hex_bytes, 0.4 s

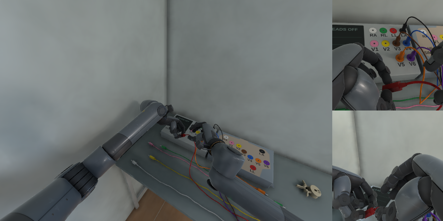R 116 455 428, -52 68 52, 40 -34 85, 23, tips 17 27 124, 25 66 125, 6 66 125, -13 41 66. L 76 518 465, 47 71 -53, -42 -35 -84, 0, tips 16 -34 107, 25 -57 109, 6 -45 63, -14 -43 56. Base. Camera 668, 0 61 80, 100 0 0

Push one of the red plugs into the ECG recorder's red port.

800800800800800800C33800800800800800800800800800800800800810824803800800800FFF800800800800800800800800800800800800800800800
